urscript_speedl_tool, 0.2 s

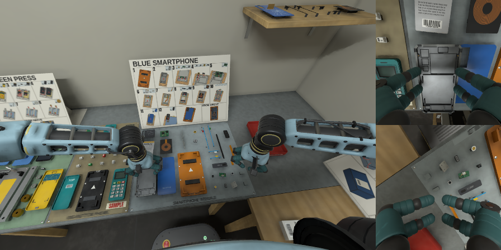R 226 523 233, 0 100 0, -92 0 39, 10, tips 19 -13 109, 19 13 109, -19 13 109, -19 -14 109. L -169 566 230, 0 100 0, 99 0 12, 57, tips 19 36 119, 19 -37 119, -19 -37 119, -19 36 119. Base. Head -8 50. Camera 601, 0 77 64, 100 0 0

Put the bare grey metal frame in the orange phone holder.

speedl(in_tool([0.000, 0.000, 0.000, 0.00, 0.00, 0.00]), a=5) # right
rq_move(230) # right
set_thumb([0.000, 0.000, 0.000]) # right
set_index([0.000, 0.000, 0.000]) # right
set_middle([0.000, 0.000, 0.000]) # right
set_ring([0.000, 0.000, 0.000]) # right
speedl(in_tool([0.004, 0.263, -0.016, 0.00, 0.00, 0.00]), a=5) # left
rq_move(159) # left
set_thumb([0.000, 0.000, 0.000]) # left
set_index([0.000, 0.000, 0.000]) # left
set_middle([0.000, 0.000, 0.000]) # left
set_ring([0.000, 0.000, 0.000]) # left
set_base([0.000, 0.000, 0.00])
set_head([0.00, 0.00])
